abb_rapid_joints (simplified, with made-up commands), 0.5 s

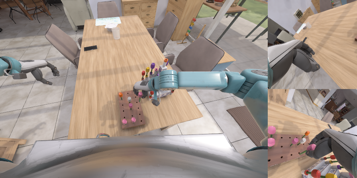R joints 70 41 -91 125 44 -56 38, 369 -48 205, 0 0 -100, 59 81 -1, 20, tips 16 28 125, 20 64 125, 4 63 125. L joints 52 93 -52 123 70 -52 32, 419 401 319, 0 0 -100, -99 10 0, 41, tips 15 -19 124, 21 -75 126, 4 -75 125. Torso joints 390. Base. Head -2 57. Camera 112 -2 672, 54 -2 -84, -4 -100 0
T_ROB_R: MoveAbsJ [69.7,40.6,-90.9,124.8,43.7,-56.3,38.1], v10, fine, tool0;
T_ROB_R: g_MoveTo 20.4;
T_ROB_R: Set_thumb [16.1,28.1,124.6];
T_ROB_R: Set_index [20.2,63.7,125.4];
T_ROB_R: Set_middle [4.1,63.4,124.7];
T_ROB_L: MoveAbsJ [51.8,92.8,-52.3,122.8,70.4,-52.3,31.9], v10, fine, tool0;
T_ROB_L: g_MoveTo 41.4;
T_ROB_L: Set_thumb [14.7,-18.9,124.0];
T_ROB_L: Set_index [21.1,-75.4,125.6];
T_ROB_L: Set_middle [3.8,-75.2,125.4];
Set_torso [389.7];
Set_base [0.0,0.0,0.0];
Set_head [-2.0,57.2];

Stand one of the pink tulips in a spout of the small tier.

T_ROB_R: MoveAbsJ [85.0,42.2,-84.5,113.8,74.5,-56.4,15.2], v300, fine, tool0;
T_ROB_R: g_MoveTo 5.9;
T_ROB_R: Set_thumb [16.1,39.9,122.4];
T_ROB_R: Set_index [19.9,57.8,123.6];
T_ROB_R: Set_middle [4.9,58.1,123.4];
T_ROB_L: MoveAbsJ [51.9,92.8,-52.2,122.8,70.6,-52.5,31.9], v10, fine, tool0;
T_ROB_L: g_MoveTo 41.9;
T_ROB_L: Set_thumb [14.8,-18.7,124.0];
T_ROB_L: Set_index [21.0,-76.0,125.5];
T_ROB_L: Set_middle [3.8,-75.9,125.3];
Set_torso [388.5];
Set_base [-0.2,0.2,0.0];
